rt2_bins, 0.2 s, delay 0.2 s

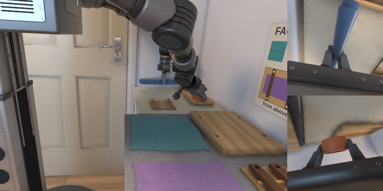R 674 130 71, 62 49 -61, -53 84 15, 60. L 575 440 62, 0 0 -100, -4 -100 0, 14. Base. Camera 267 -686 335, 15 94 -30, 99 -15 5

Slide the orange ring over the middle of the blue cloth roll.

0 119 129 136 167 145 113 138 131 118 136 127 129 167 254 128 128 128
